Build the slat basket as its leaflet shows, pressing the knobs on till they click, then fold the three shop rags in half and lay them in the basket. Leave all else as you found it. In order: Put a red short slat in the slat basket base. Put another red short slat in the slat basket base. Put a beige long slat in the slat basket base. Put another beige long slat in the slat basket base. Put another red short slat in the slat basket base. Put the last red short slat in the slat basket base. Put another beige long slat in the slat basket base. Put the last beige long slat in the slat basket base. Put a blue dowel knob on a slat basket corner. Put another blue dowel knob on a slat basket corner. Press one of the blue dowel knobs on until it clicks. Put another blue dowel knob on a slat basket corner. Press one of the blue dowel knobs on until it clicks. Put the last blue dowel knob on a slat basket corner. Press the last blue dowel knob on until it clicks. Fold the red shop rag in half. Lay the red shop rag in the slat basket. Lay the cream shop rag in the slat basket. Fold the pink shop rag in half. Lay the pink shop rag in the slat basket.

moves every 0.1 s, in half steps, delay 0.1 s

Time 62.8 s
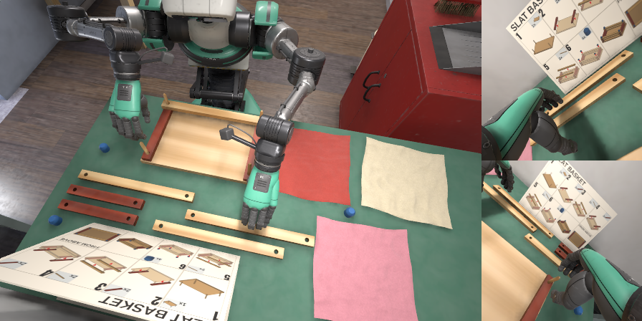C562 R439641351500600499490499400039t515520624i521573625m504573625r488574621l472576609e378617429 L514655301500600500524500597084t515502625i521404626m504404626r487404622l473405607e555630399

R435500453 L501516498
R433500452501502498500 L501518496
R433500452501502498500t500501500i500501500r500499500l500499500 L501520496500498500500
R438500450500502500500t500506499i500498500m500499500e504506493 L499524496
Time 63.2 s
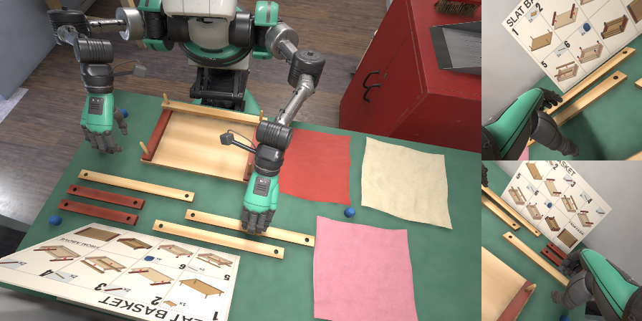C562 R425641340501600500489500401039t515520624i521573625m504573625r488574621l472576609e377620429 L514659300499600500524500597090t515506625i522401626m504401626r487400622l473404606e555632398

R442502449t500502500r500498500l500498500e512498487 L499526496
R450506445500502500500t500506499i500497500 L499522496
R455512442t501512498i500494499m500497500 L499520496
R462514440t500502500i500499500m500499500 L499514496
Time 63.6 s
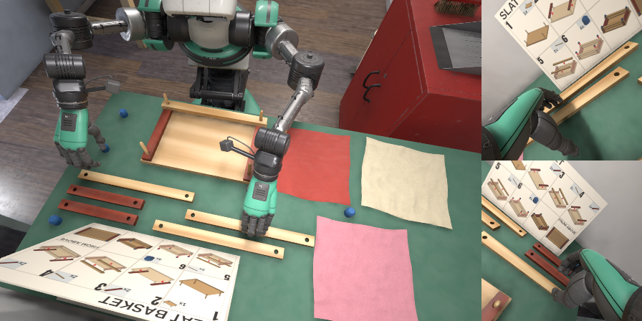C562 R414642329502600500487501401032t515525624i521571625m504572625r488572621l472574609e379621426 L514664299500600500523500597090t515506625i522401626m504401626r487400622l473404607e555634398

R466514441t500495501i500501500 L501508498
R474510448
R479508458
R486506471
